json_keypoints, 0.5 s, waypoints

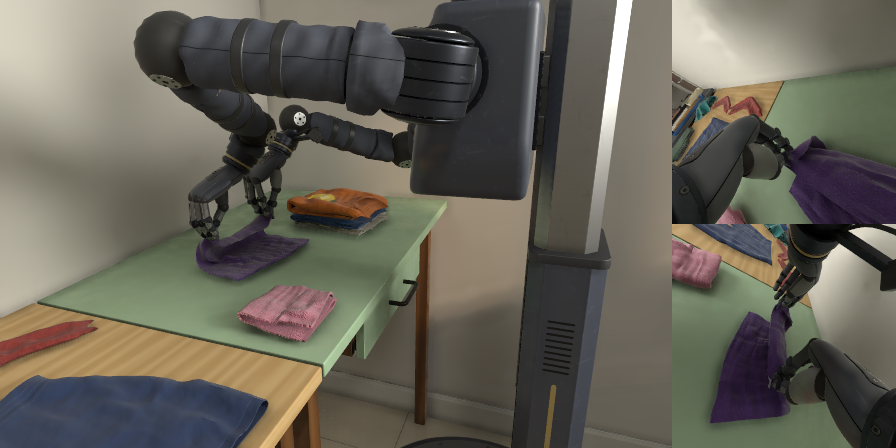R 511 -97 889, 0 1 -100, 43 90 1, 0, tips 18 41 124, 23 52 126, 8 52 126, -12 47 122, -28 49 109. L 527 84 896, 0 0 -100, -66 -75 0, 0, tips 15 -50 121, 23 -59 126, 3 -53 125, -12 -48 122, -28 -50 109. Base. Camera -70 824 1201, 39 -87 -31, -92 -39 -4
{"right": {"points": [511.1, -98.0, 1008.5, 506.9, -106.0, 888.4, 515.6, -87.9, 888.6], "thumb": [18.5, 41.4, 124.2], "index": [22.8, 51.7, 126.1], "middle": [7.9, 51.8, 125.5], "ring": [-12.1, 46.7, 121.9], "little": [-27.7, 48.7, 108.7]}, "left": {"points": [526.8, 83.4, 1015.5, 520.5, 76.3, 895.5, 533.7, 91.3, 895.6], "thumb": [15.1, -49.9, 120.6], "index": [22.7, -58.6, 126.5], "middle": [3.2, -52.6, 124.7], "ring": [-12.4, -48.2, 121.7], "little": [-27.8, -50.2, 108.9]}, "base": [0.0, 0.0, 0.000]}

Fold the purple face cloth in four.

{"right": {"points": [486.2, -96.7, 992.9, 481.8, -104.7, 872.8, 490.4, -86.7, 872.9], "thumb": [21.7, 82.1, 98.7], "index": [17.9, 25.5, 112.3], "middle": [5.0, 39.3, 118.4], "ring": [-12.1, 46.6, 121.9], "little": [-27.6, 49.1, 108.7]}, "left": {"points": [505.6, 84.6, 999.5, 499.1, 76.9, 879.5, 511.7, 92.4, 879.5], "thumb": [20.7, -78.2, 102.0], "index": [19.6, -32.3, 114.1], "middle": [4.5, -42.8, 119.0], "ring": [-12.4, -48.1, 121.7], "little": [-27.7, -50.7, 108.9]}}
